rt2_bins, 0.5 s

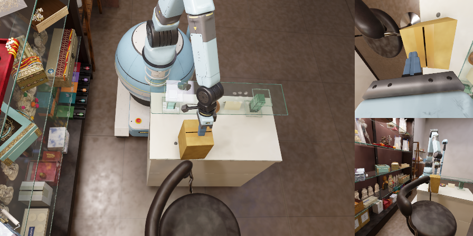R 663 176 750, 34 3 -94, -94 -7 -34, 0. Camera 1157 -97 1881, -44 13 -89, 3 99 13

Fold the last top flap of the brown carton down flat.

0 127 128 137 128 128 128 255
